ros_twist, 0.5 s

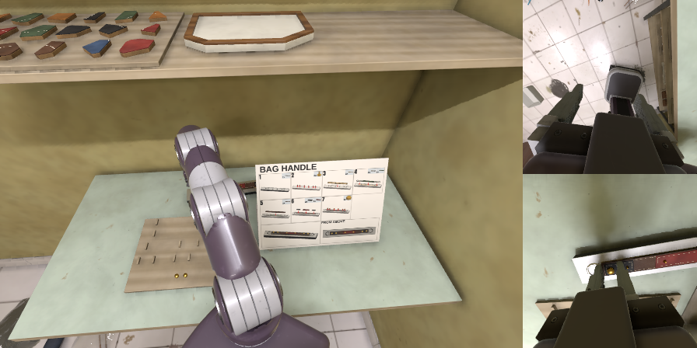R 462 -527 41, 0 0 -100, -80 -60 0, 25. L 381 218 182, 0 0 -100, 0 -100 0, 94. Base. Head -64 47. Camera -23 -72 789, 30 -62 -73, -90 -44 0

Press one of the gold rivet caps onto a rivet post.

right_twist: {linear: {x: -0.005, y: 0.006, z: 0.023}, angular: {x: 0.00, y: -0.01, z: -0.01}}
right_gripper: {position: 0.018}
left_twist: {linear: {x: 0.000, y: -0.002, z: 0.000}, angular: {x: 0.00, y: 0.00, z: 0.00}}
left_gripper: {position: 0.094}
cmd_vel: {linear: {x: 0.000, y: 0.000}, angular: {z: 0.000}}
head: {pan: 0.00, tilt: 0.00}
